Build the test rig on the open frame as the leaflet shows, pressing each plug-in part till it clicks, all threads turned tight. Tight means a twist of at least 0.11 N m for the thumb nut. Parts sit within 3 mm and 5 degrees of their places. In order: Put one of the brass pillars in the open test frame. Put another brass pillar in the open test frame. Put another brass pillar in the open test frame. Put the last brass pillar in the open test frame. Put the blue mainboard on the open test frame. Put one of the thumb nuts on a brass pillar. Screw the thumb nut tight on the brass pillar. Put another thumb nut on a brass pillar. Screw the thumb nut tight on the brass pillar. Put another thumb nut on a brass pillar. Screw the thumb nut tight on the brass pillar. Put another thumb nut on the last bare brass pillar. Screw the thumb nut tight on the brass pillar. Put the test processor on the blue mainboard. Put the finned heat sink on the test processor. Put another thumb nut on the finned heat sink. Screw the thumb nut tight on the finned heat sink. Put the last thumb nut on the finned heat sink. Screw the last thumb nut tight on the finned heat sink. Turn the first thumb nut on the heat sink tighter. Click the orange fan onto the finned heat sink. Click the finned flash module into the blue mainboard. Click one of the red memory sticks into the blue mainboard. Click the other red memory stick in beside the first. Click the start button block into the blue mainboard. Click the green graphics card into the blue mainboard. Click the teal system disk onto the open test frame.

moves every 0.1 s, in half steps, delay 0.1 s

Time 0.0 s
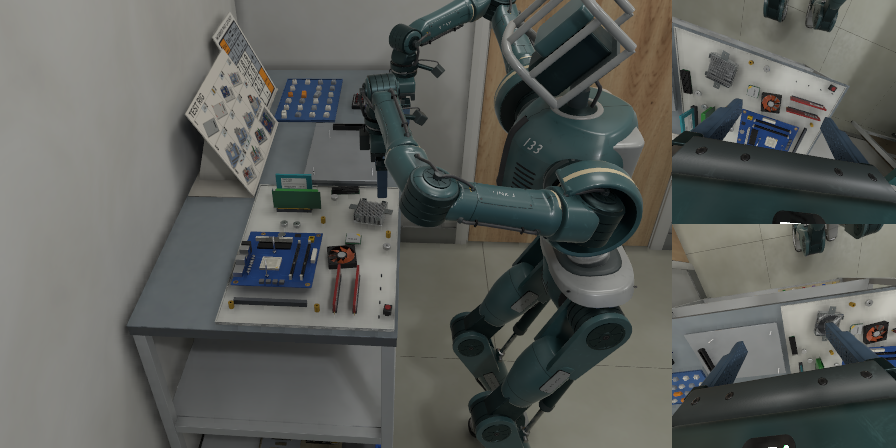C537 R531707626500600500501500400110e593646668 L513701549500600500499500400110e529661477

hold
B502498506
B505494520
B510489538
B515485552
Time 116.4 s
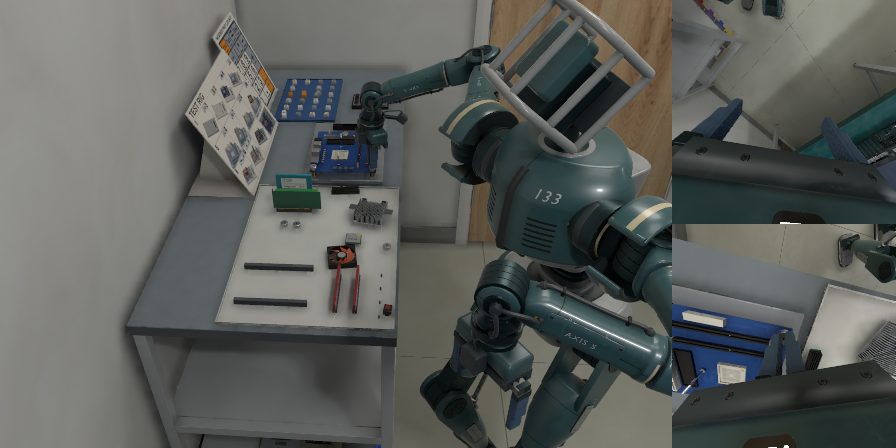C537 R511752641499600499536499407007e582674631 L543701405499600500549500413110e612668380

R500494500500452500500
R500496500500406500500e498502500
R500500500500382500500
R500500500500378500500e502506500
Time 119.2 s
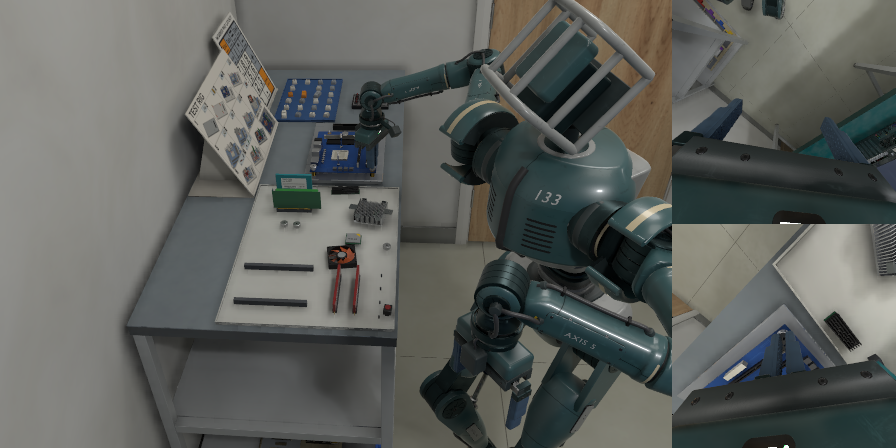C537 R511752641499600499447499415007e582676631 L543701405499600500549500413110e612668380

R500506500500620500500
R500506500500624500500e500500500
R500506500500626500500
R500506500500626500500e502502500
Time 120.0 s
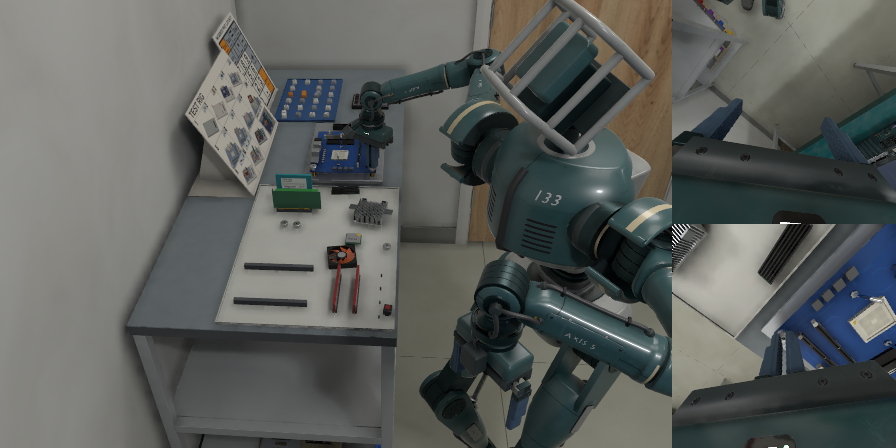C537 R511752641499600499428500570007e582676631 L543701405499600500549500413110e612668380

R500506498500624500500
R500506498500624500500e502502500
R500506498500626500500
R500506498500626500500e500502500
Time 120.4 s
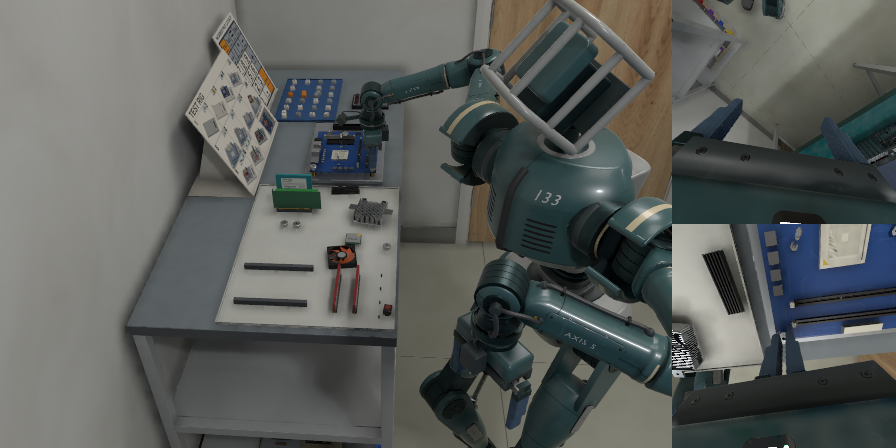C537 R511752641499600499509501600007e582676631 L543701405499600500549500413110e612668380

R500506500500624500500
R500506500500626500500e500504500
R500506500500626500500
R500506500500624500500e500502500
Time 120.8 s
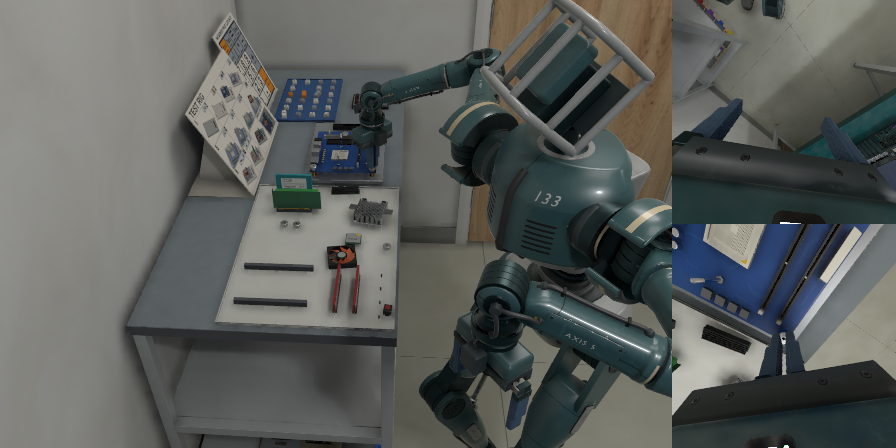C537 R511752641499600499584501554007e582676631 L543701405499600500549500413110e612669380

R498506500500626500500
R498506500500626500500e496506502
R498506500500626500500
R500506500500626500500e500504500
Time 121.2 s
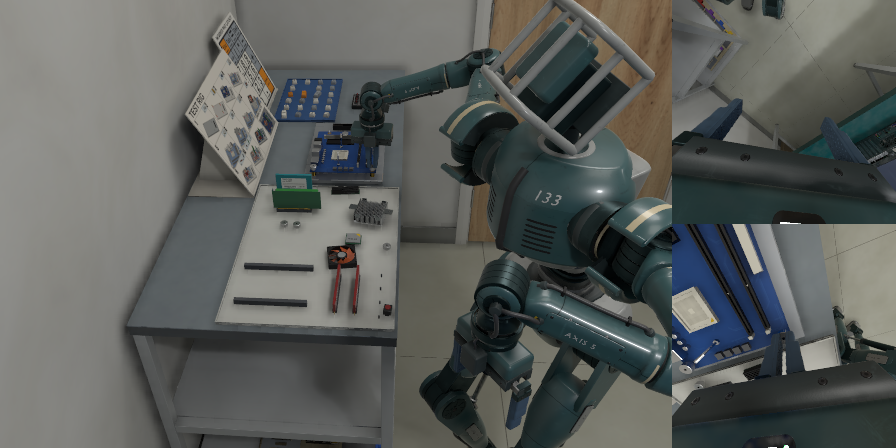C537 R511752641500600499595500469007e582676631 L543700405499600500549500413110e612668380

R500506500500624500500
R500506500500616500500
R500506500500576500500
R500506500500530500500e502504500
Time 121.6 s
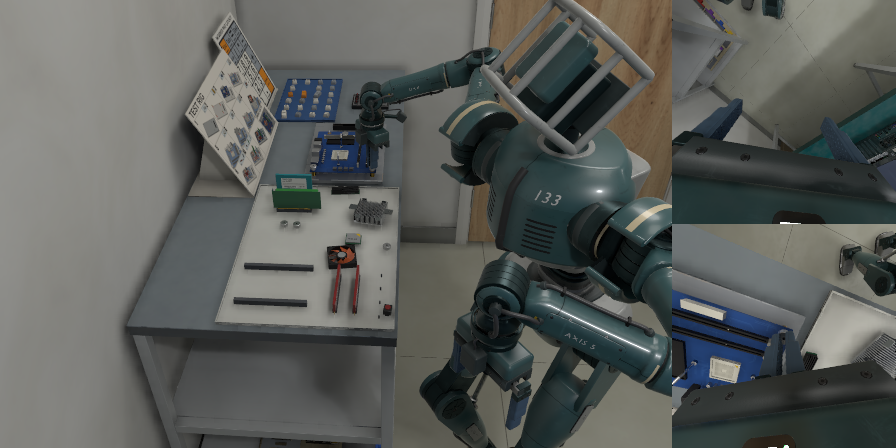C537 R511752641499600499540499408007e582675631 L543701405499600500549500413110e612668380

hold
hold
R500500500
R500496500500494500500
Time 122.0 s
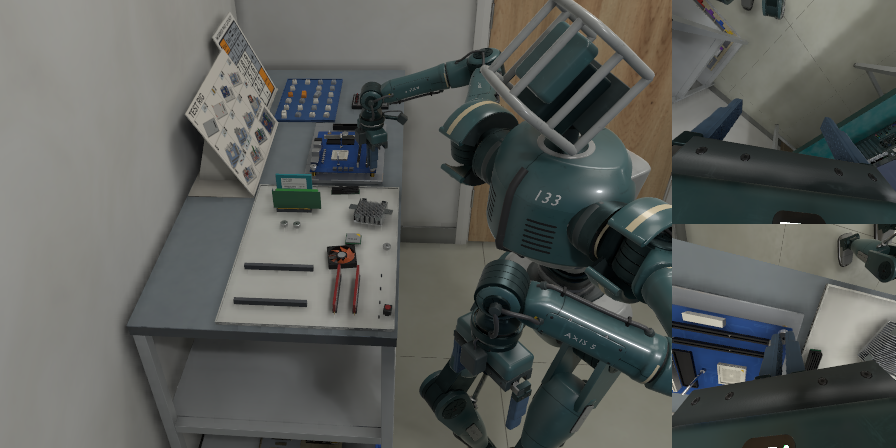C537 R511752641499600499535499406007e582676631 L543701405499600500549500413110e612668380

R500494500500452500500
R500496500500406500500e502502500
R500500500500382500500
R500502500500378500500e502504500
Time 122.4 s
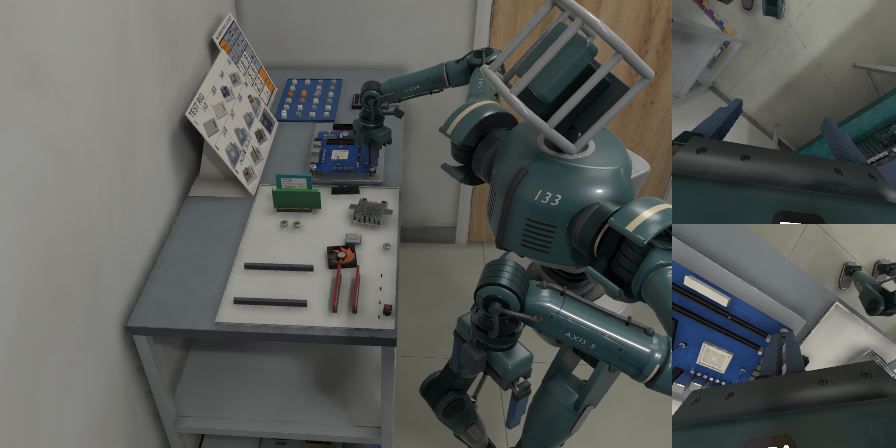C537 R511752641499600499572500431007e582675631 L543701405499600500549500413110e612668380

R500500500500376500500
R500498500500376500500e500504500
R500500500500378500500
R500500500500378500500e502504500
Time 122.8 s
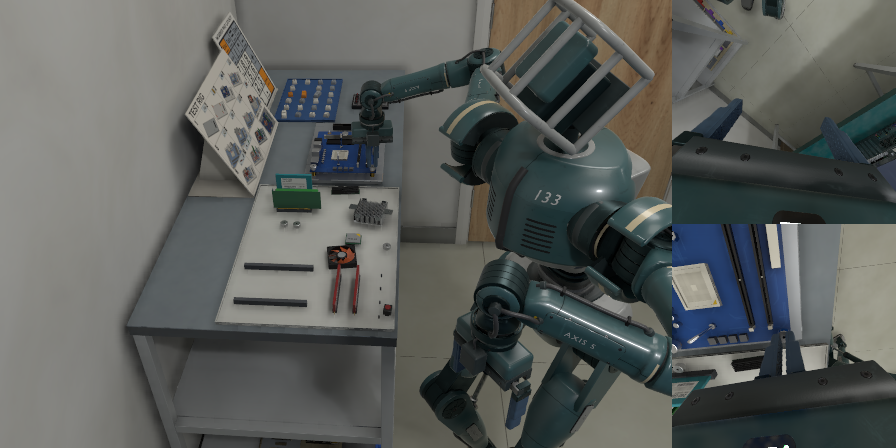C537 R511752641499600499600501503007e582676631 L543701405499600500549500413110e612668380

R500500500500378500500
R500500500500378500500e502504500
R500500500500376500500
R500500500500376500500e502506500
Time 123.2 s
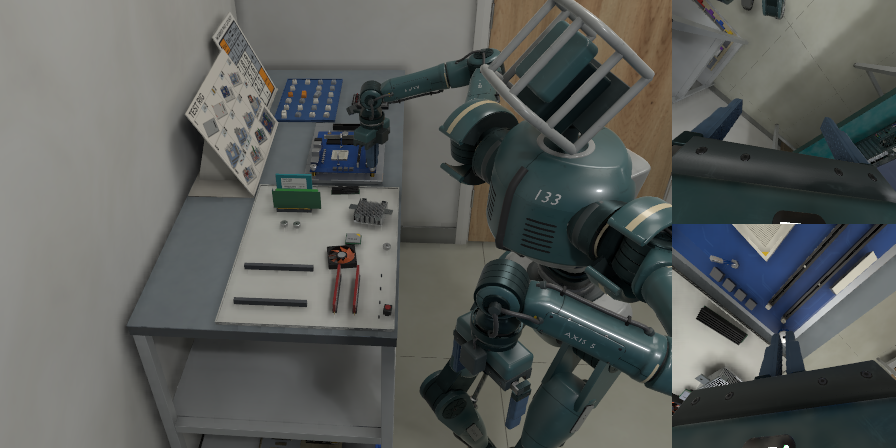C537 R511752641500600499551501586007e582676631 L543701405499600500549500413110e612668380

R500500500500378500500
R500500500500378500500e500504500
R500500500500378500500
R498500500500376500500e502502500
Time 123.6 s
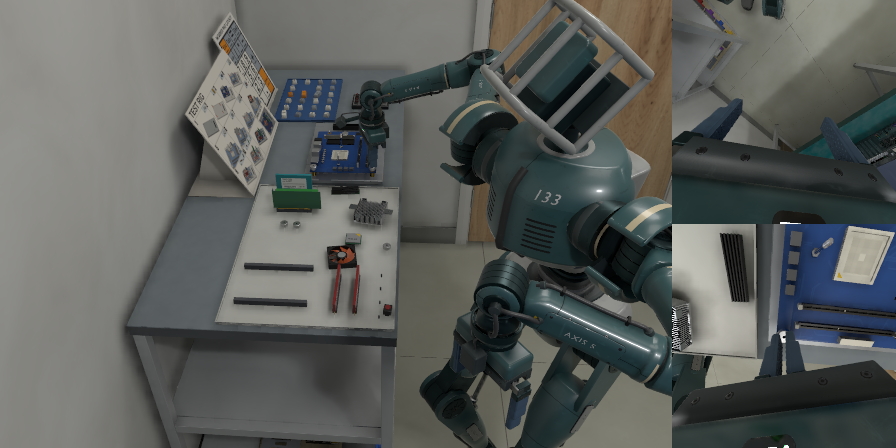C537 R511752641500600499464501593007e582676631 L543701405499600500550500413110e612668380

R500500500500376500500
R500502500498378500500e502504500
R500502500500378500500
R500500500500378500500e500504500
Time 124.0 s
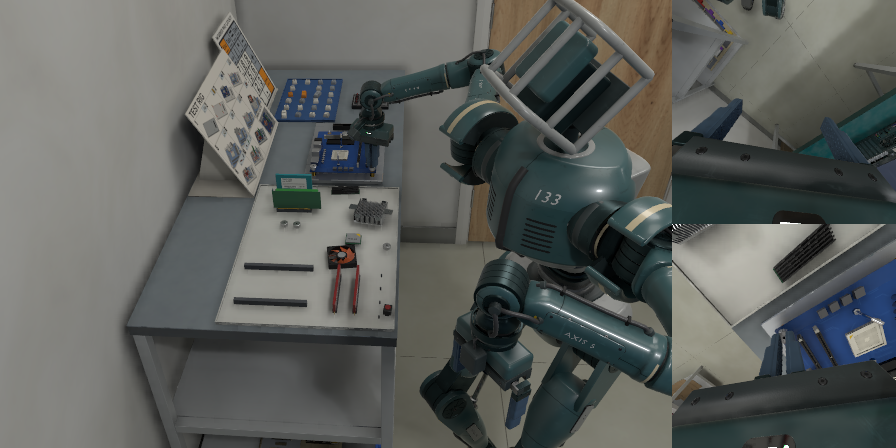C537 R511752641499600499405500530007e582676631 L543701405499600500549500413110e612668380

R500500500500378500500
R500500500500376500500e500502500
R500500500500376500500e502504500
R500500500500386500500
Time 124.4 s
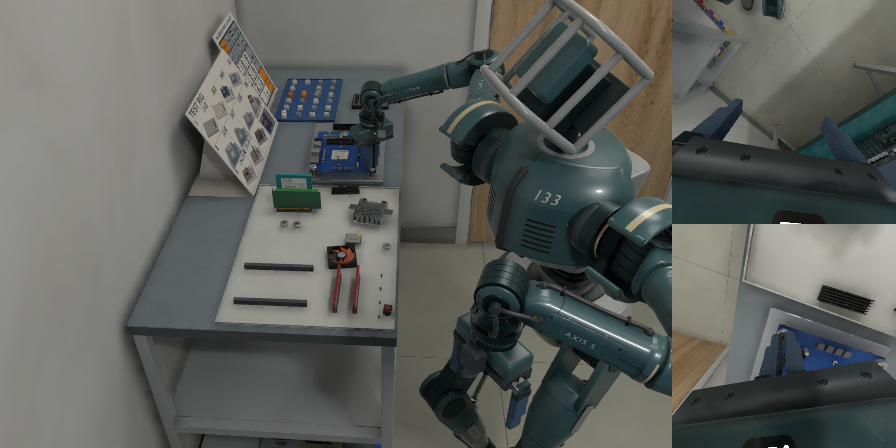C537 R511752641499600499411499454007e583676631 L543701405499600500549500413110e612668380

R500506500500428500500
R500510500500480500500
R500508500500544500500e500506500
R500506500500596498500e502506500
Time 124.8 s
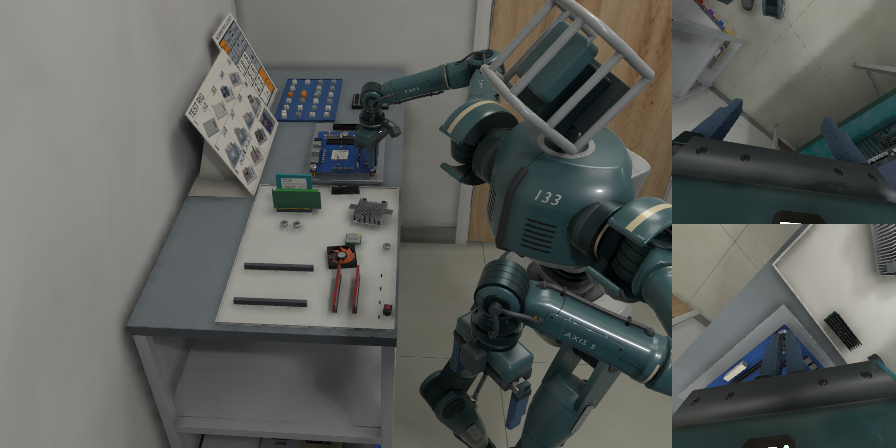C537 R511752641499600499447498415007e582677631 L543701405499600500549500413110e612668380

R500506500500620498500
R500506500500626500500e502502500
R500506500500626500500
R500506500500626500500e502504500
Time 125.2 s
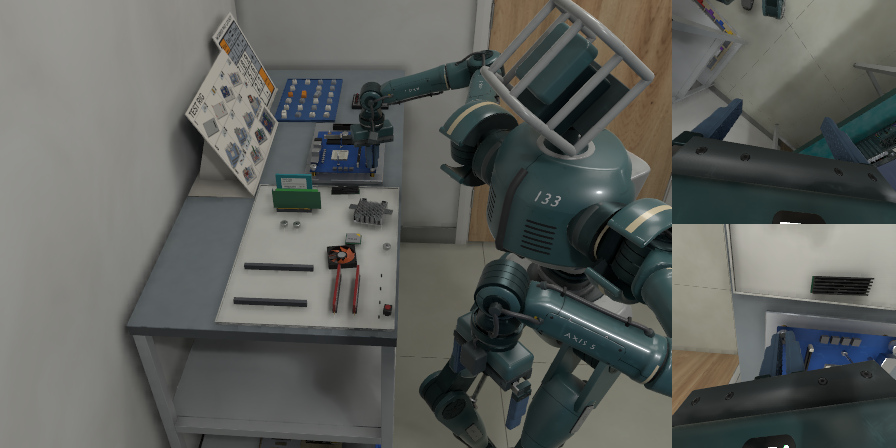C537 R511752641499600499403499476007e582677631 L543701405499600500549500413110e612669380

R500506500500624500500
R500506500500624500500e504504500
R500506500500626500500
R500506500500626500500e502502500
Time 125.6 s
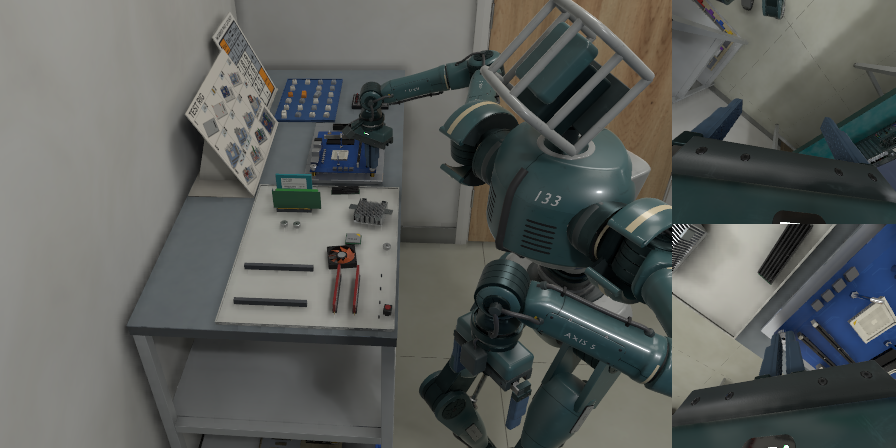C537 R511753641499600499428500569007e582677631 L543701405499600500549500413110e612668380

R500506498500624500500
R500506498500626500500e504508500
R500506498500626500500
R500506498500626500500
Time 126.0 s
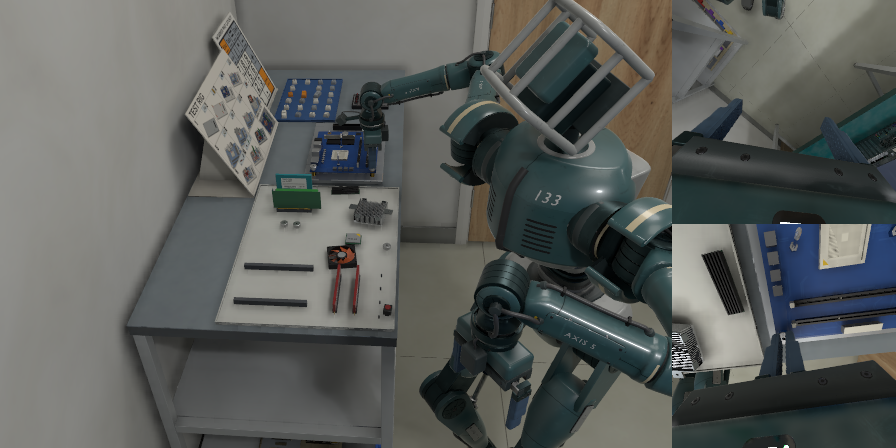C537 R511753641499600499510501600006e582677631 L543701405499600500549500413110e612668380

R500506498500624500500e502504500
R500506498498624500500
R500506498498624500500e502506500
R500506498500626500500
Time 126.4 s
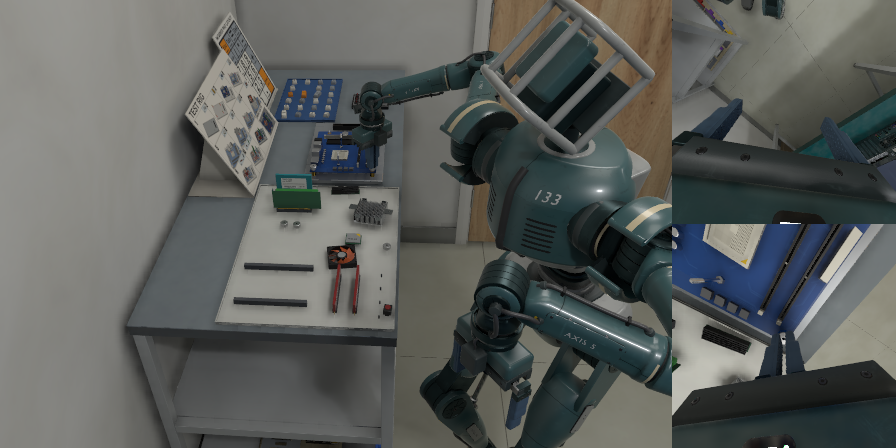C537 R511753641499600499584501555007e583678631 L543701405499600500549500413110e612668380

R500506498500626500500e500502500
R500506500500626500500
R500506500500624500500e500502500
R500506500500624500500
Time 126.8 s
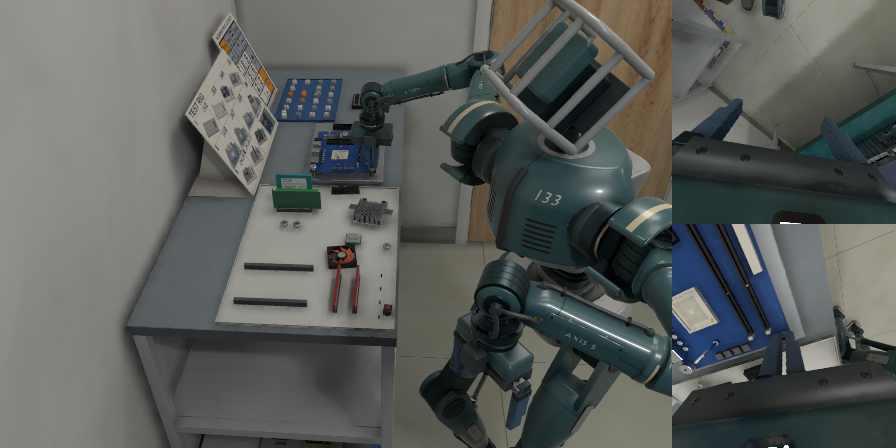C537 R511753641499600499595500468007e583677631 L543701405499600500549500413110e612668380

R498506500498626500500e500504500
R498506500498618500500e502506500
R500506500500576500500
R500506500500530500500
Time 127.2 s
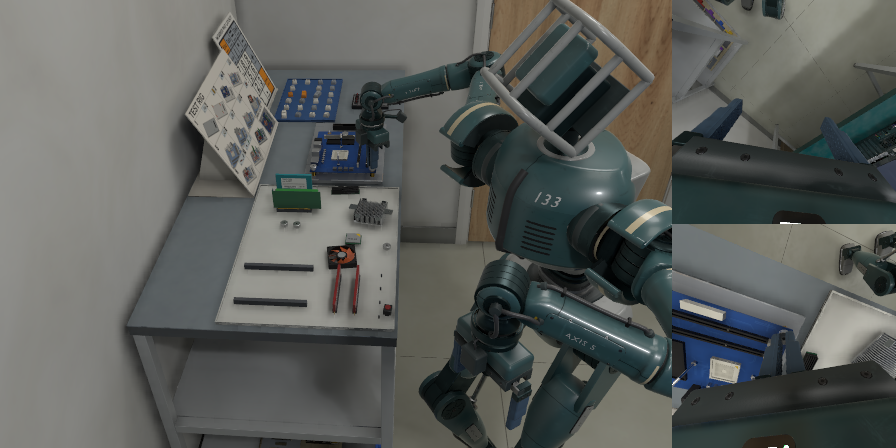C537 R511753641499600499540499408007e583678631 L543701405499600500549500413110e612669380

hold
hold
R500500500
R500496500500494500500
R498494500500452500500
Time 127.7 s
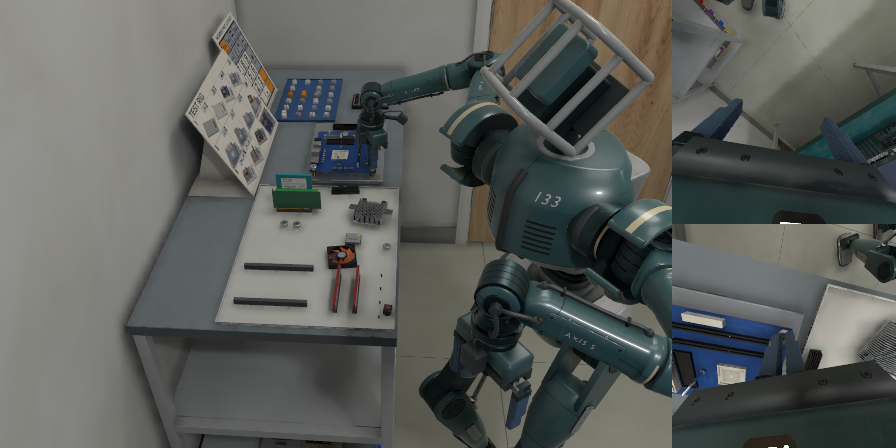C537 R511753641499600499535499406007e583677631 L543701405499600500549500413110e612669380

R500496500500406500500e500500500
R500500500500382500500
R500500500500378500500e502504500
R500500500500376500500
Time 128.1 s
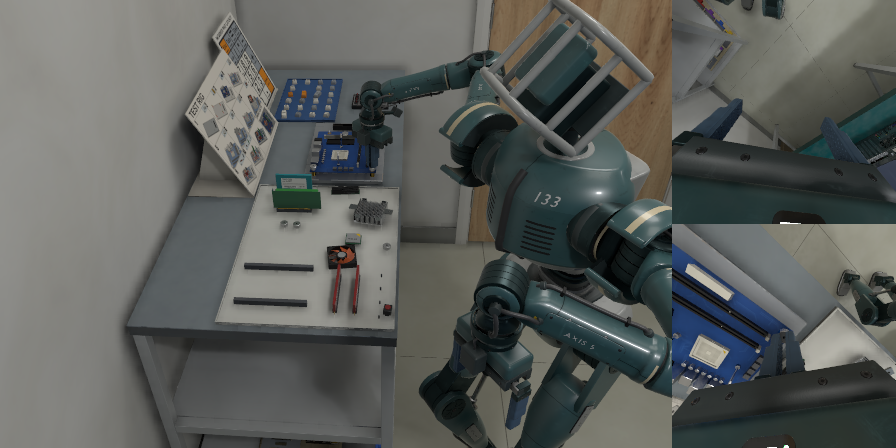C537 R511752641499600499580500439007e583677631 L543701405499600500549500413110e612669380

R500500500500378500500e502504500
R500500500500376500500
R500500500500378500500e500502500
R500500500500378500500e500502500
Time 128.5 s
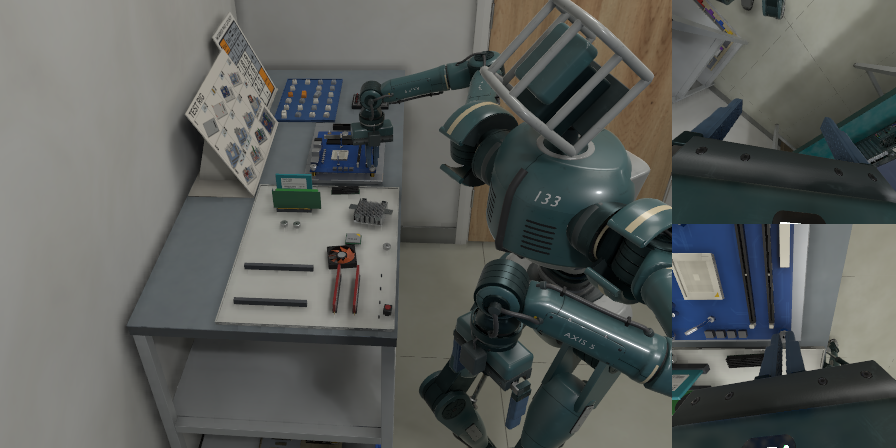C537 R511752641500600499597501525007e583677631 L543701405499600500549500413110e612669380

R500500500500376500500e502506500
R500500500500376500500
R500502500500378500500e500502500
R500500500500378500500
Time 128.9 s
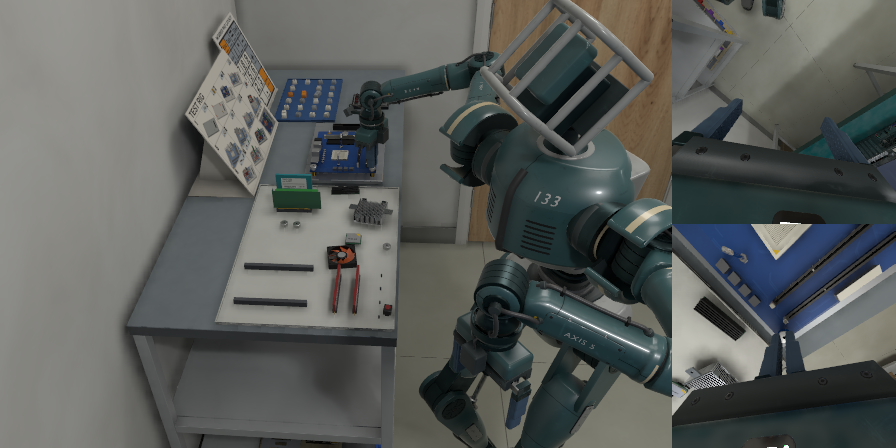C537 R511752641500600499541501591007e583678631 L543701405499600500549500413110e612669380

R500500500500378500500e502504500
R500500500500376500500
R500500500498376500500e502504500
R500500500500378500500
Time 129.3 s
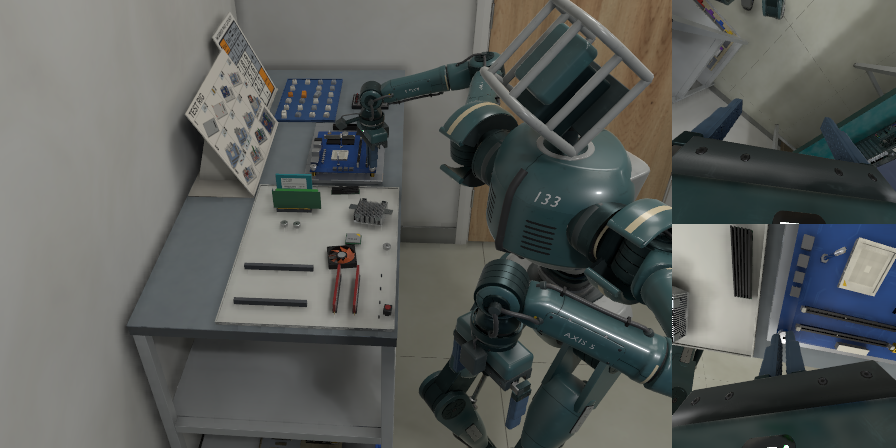C537 R511752641499600499454500589007e583678631 L543701405499600500549500413110e612669380

R500500500500378500500e500504500
R502500500500376500500
R500500500500376500500e500504500
R500500500500378500500
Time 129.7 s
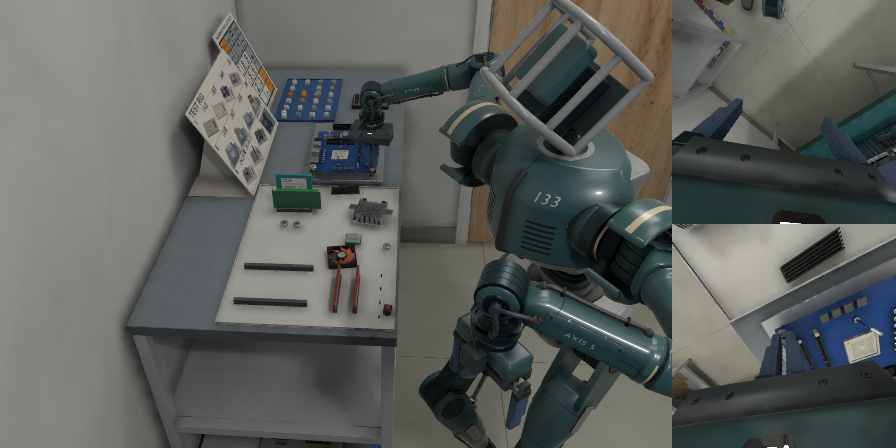C537 R511752641499600499402500519007e583678631 L543701405499600500549500413110e612669381

R500500500500378500500e500500500
R500500500500378500500e500502500
R500502500500386500500
R500506500500426500500e500502500
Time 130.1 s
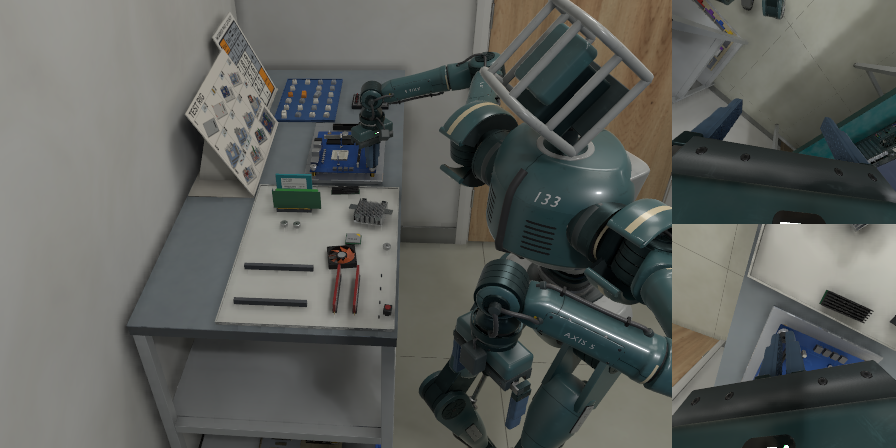C537 R511752641499600499423499436007e583678631 L543701405499600500549500413110e612669381

R500510500500480498500
R500508500500546500500e500504500
R500506500500596500500e502502500
R500506500500618500500e502504500
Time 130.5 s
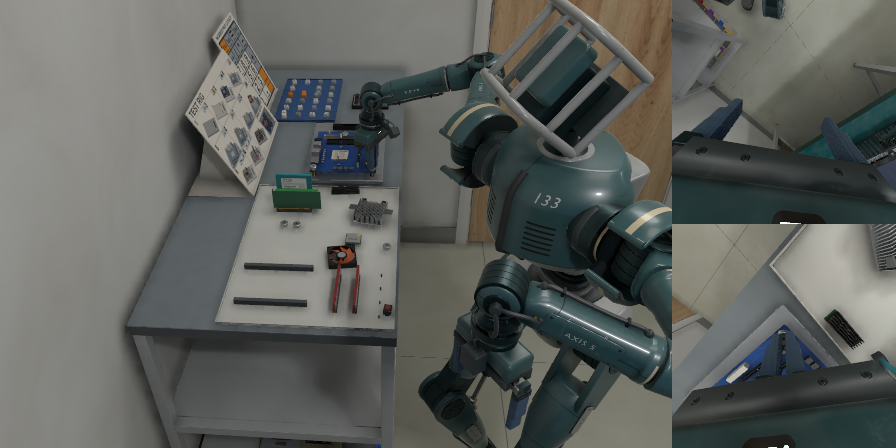C537 R511753641500600499443499418007e583678631 L543701405499600500549500413110e611669381

R500506500500624500500
R500506500500626500500e500502500
R500506500500626500500
R500506500498626500500e502504500
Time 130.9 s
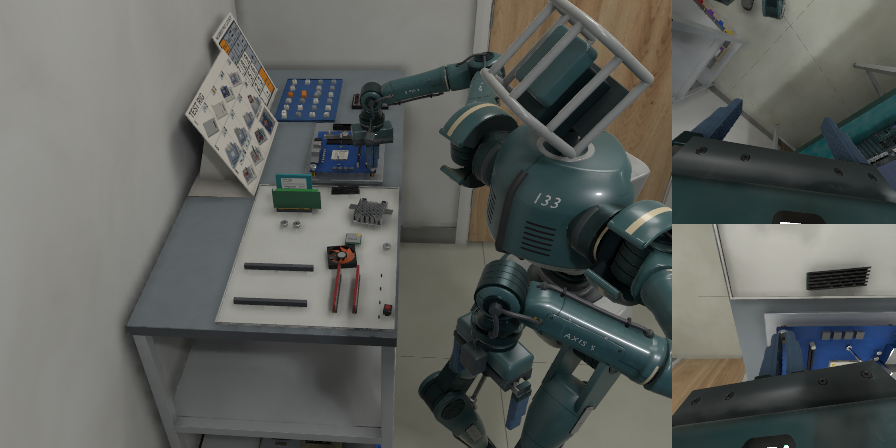C537 R511753641499600499401499487007e583678631 L543701405499600500549500413110e611669381

R500506500500626500500e502506500
R500506500500626500500
R500506500500626500500e502502500
R500506500500626500500
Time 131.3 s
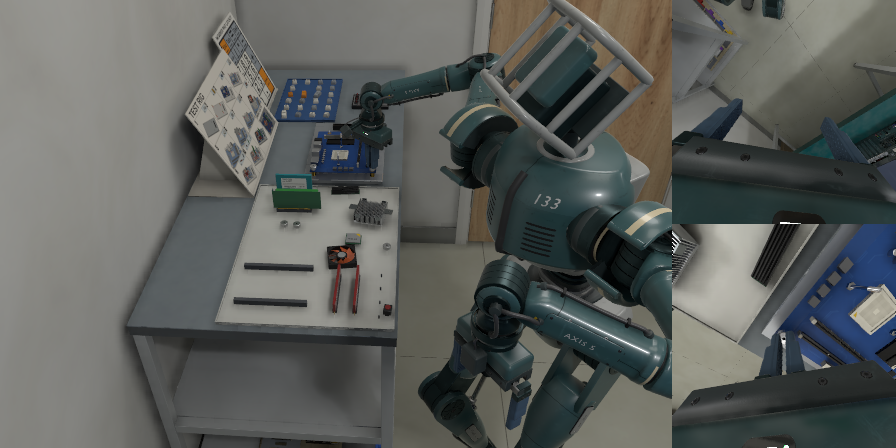C537 R511753641499600499437500577007e583679631 L543701405499600500549500413110e611670381

R500506500500626500500e502504500
R500506498500624500500
R500506498500624500500e502504500
R500506498500624500500
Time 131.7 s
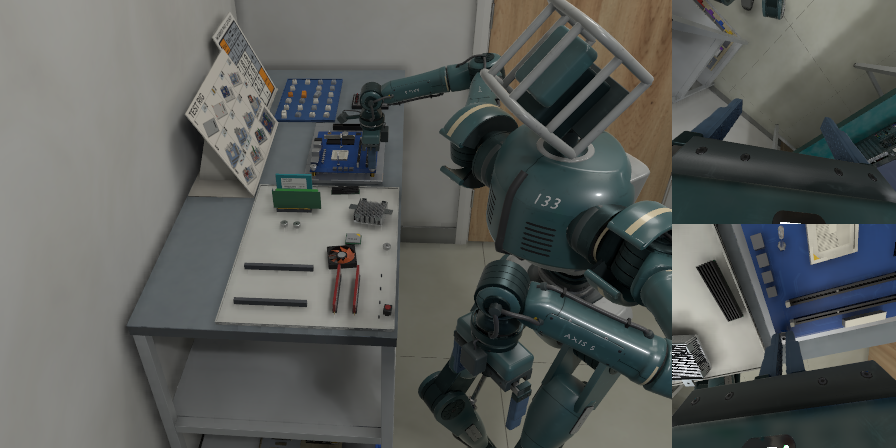C537 R511753641499600499521501598007e583679631 L543701405499600500549500413110e611669381

R500506498500626500500e502504500
R500506500500626500500
R500506500498626500500e502504500
R500506500498624500500e502504500
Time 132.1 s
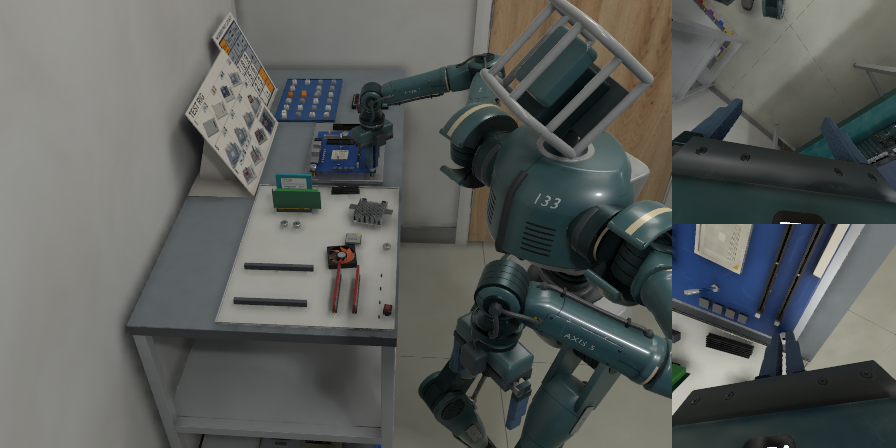C537 R511753641499600499584501554007e583679631 L543701405499600500549500413110e611669381

R500506498500624500500e502504500
R500506500500626498500e496504502
R500506500500626500500 Le500496500
R500506500500626500500
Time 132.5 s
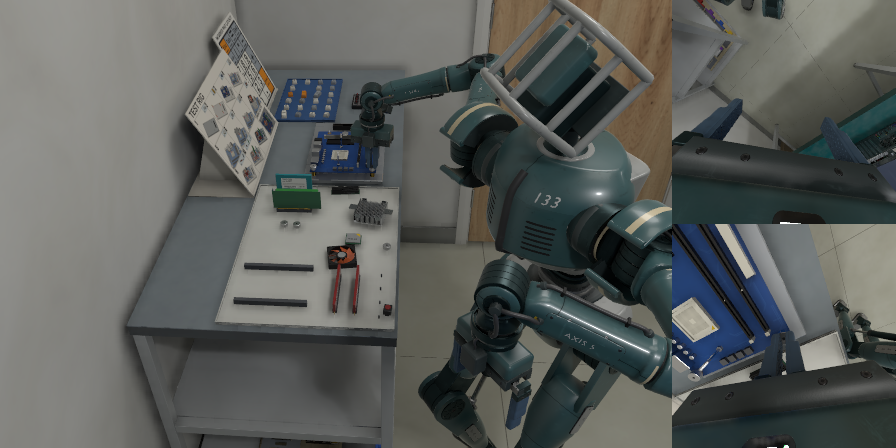C537 R511753641500600499591500458007e583679631 L543701405499600500549500413110e612668380

R500506500500616500500
R500506500500574500500
R500506500500530500500
hold
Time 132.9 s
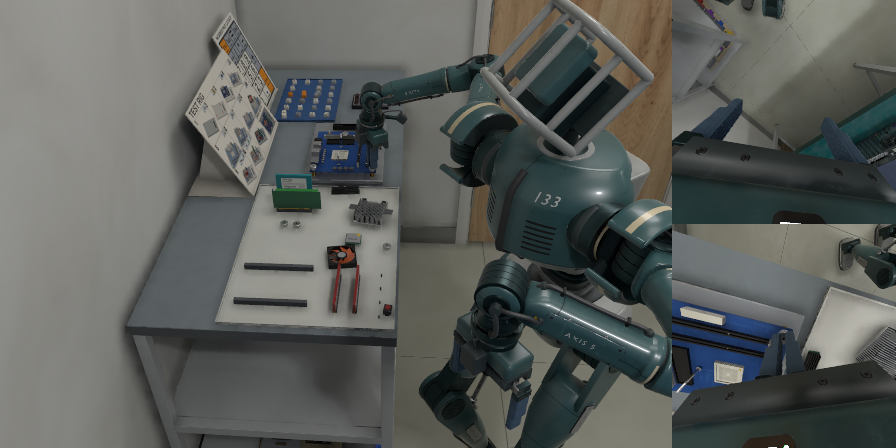C537 R511753641499600499540499408007e583680631 L543701405499600500549500413110e612669381

hold
R500500500
R500496500500492500500
R500494500500452500500
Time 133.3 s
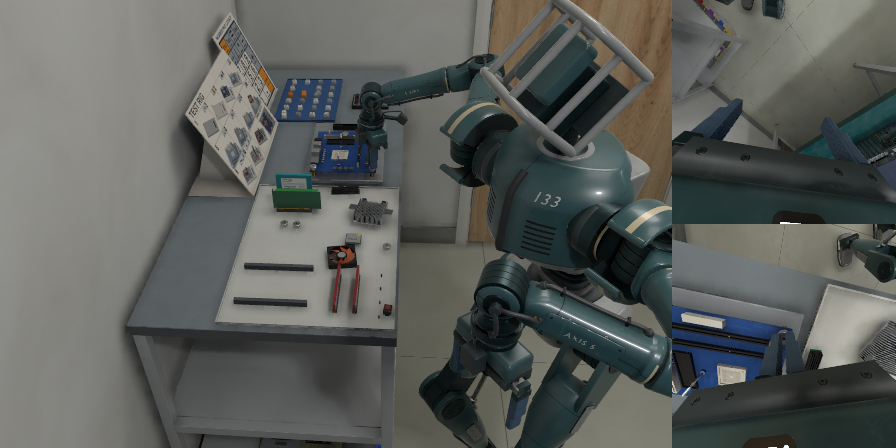C537 R511753641500600499535499406007e583679631 L543701405499600500549500413110e612669381

R500496500500408500500e500502500
R498500500500386500500
R498500500500382500500e502504500
R500500500500380500500
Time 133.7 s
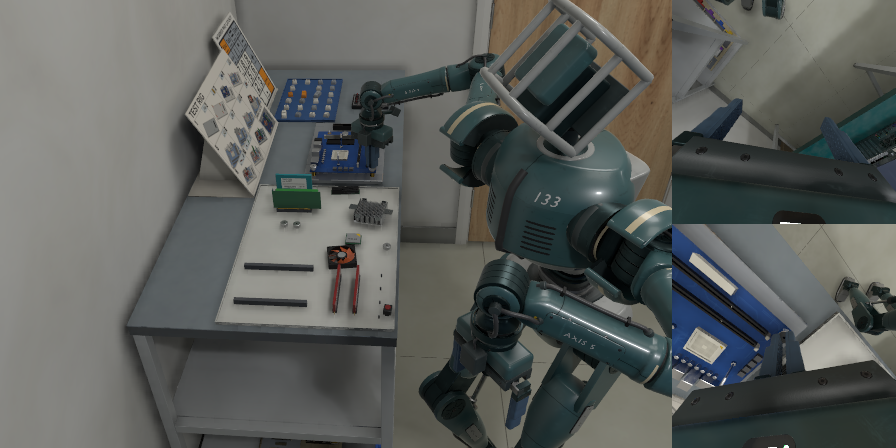C537 R511752641500600499585500447007e583679631 L543701405499600500549500413110e612669381

R500500500500380500500e500500500
R500500500500382500500
R500500500500380500500e500502500
R500500500500380500500
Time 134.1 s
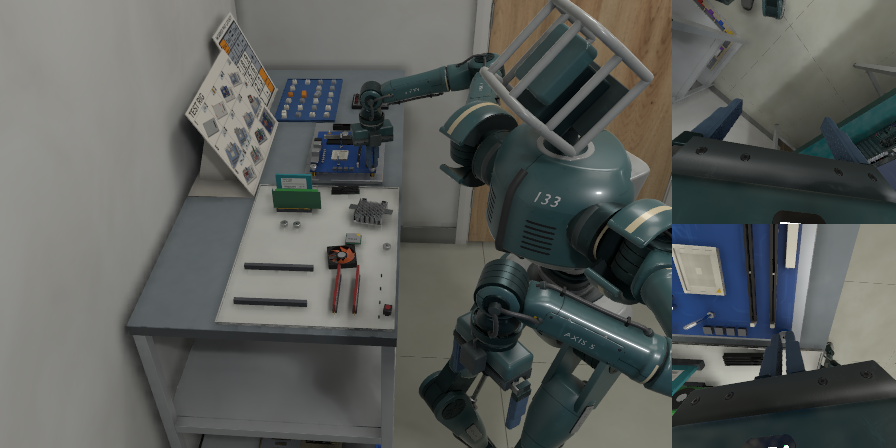C537 R511752641500600499595501531007e583679631 L543701405499600500549500413110e612669381

R500500500500382500500e500502500
R500500500500382500500
R500500500500380500500e500502500
R500500500500380500500
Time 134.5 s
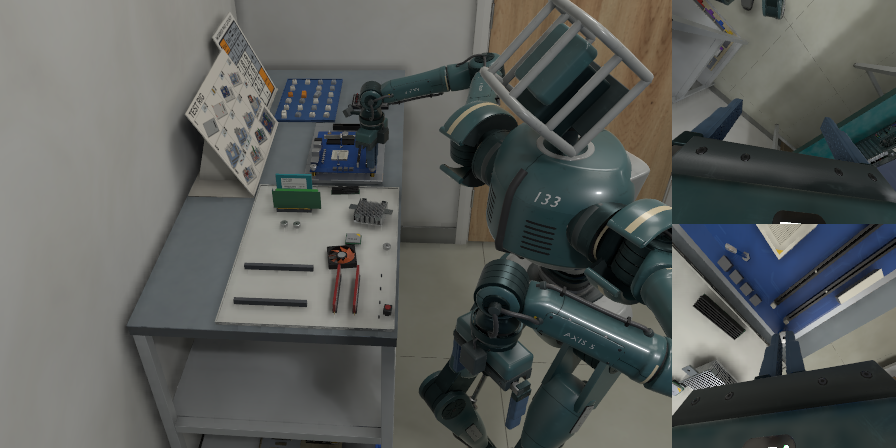C537 R511752641500600499548501588007e583679631 L543701405499600500549500413110e612669381

R500500500500380500500e500502500
R500500500500382500500e502506500
R500500500500382500500
R502502500500380500500e498498500
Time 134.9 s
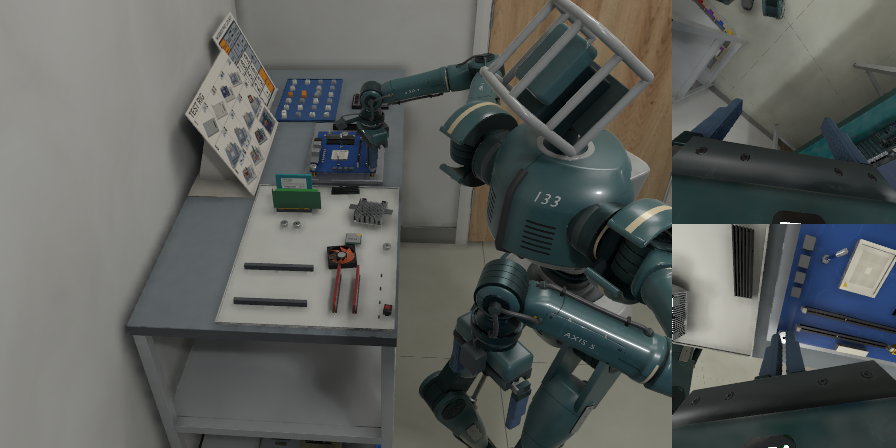C537 R511752641499600499454500589007e583679631 L543701405499600500549500413110e612669381

R500502500500380500500e500502500
R500500500500380500500
R500500500500380500500e500502500
R500500500500380498500
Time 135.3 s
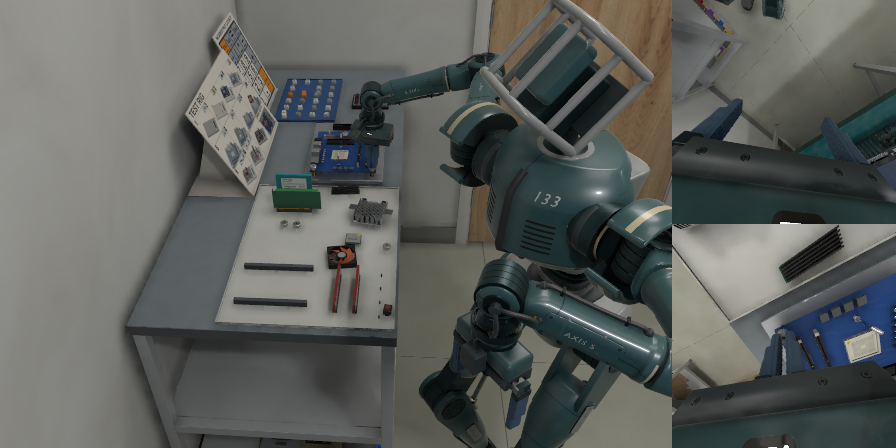C537 R511752641499600499402499521007e583679631 L543701405499600500549500413110e612669381

R500500500500388498500e500502500
R500506500500430500500
R500510500500482500500
R500508500500544500500
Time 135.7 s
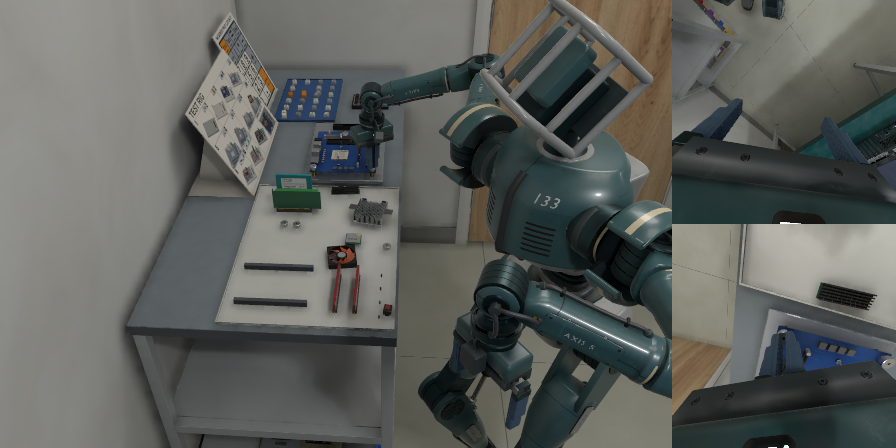C537 R511753641499600499409499459007e583679631 L543701405499600500549500413110e611669381

R500506500500592500500e502502500
R500506500500616500500
R500506500500622500500e502504500
R500506500500622500500
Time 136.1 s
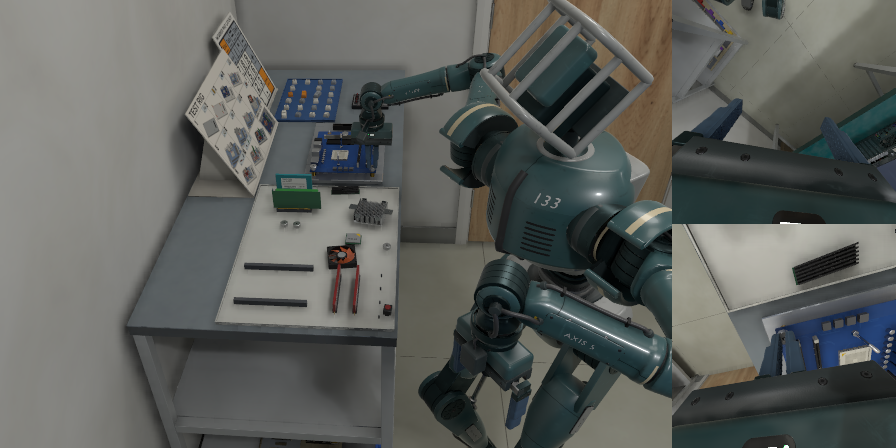C537 R511753641499600499401499511007e583679631 L543701405499600500549500413110e611669381

R500506500500622500500e502506500
R500506500500622500500
R500506500500622500500e504504500
R500506500500622500500
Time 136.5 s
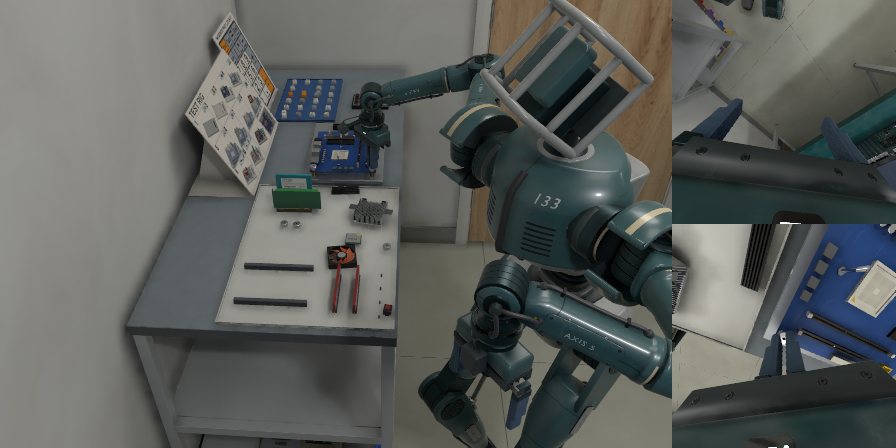C537 R511753641500600499454501589007e583679631 L543701405499600500549500413110e611669381

R500506500500622500500e502504500
R500506500500622500500
R500506500500622500500e502506500
R500506500500622500500
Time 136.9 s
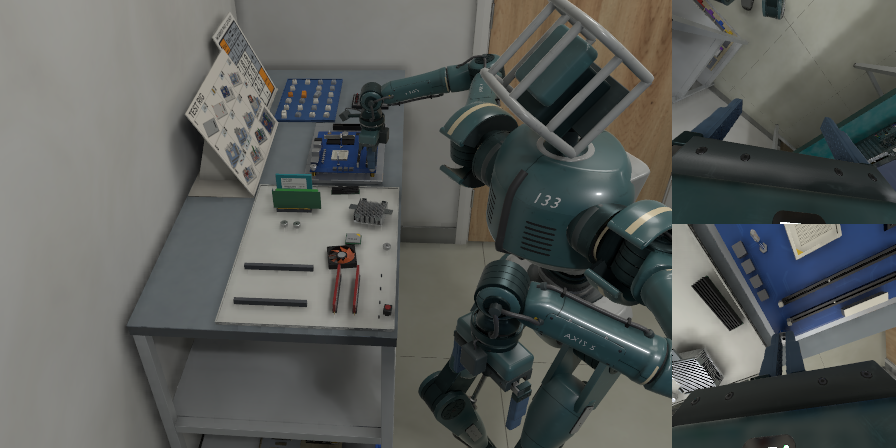C537 R511753641499600499539501592007e583679631 L543701405499600500550500413110e612669381

R500508500500622500500e502506500
R500512500500622500500e498512502
R500518500500620500500e496512500
R500524500500622500500e496510502
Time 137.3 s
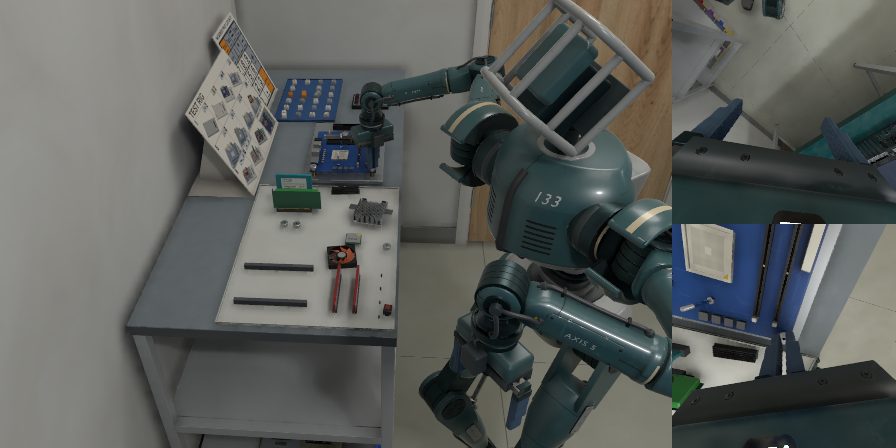C537 R511753641499600499595501530007e583681631 L543701405499600500549500413110e612669381

R500530500500622500500e496512502
R500530500498622500500e498512500
R500530500498622500500e500512500
R500530500498622498500e500514500
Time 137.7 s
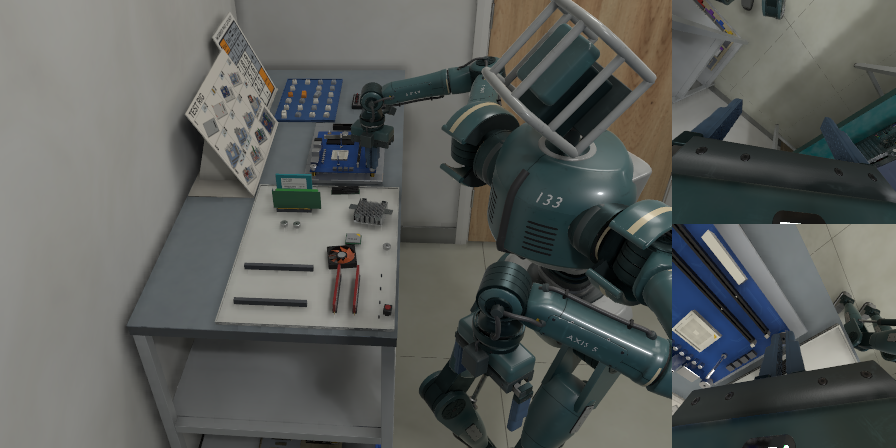C537 R511753641499600499585501447007e583681631 L544701404499600500549500413110e612669380

R500532500498614498500e500514500
R498532500500574500500
R498532502500532500500
hold
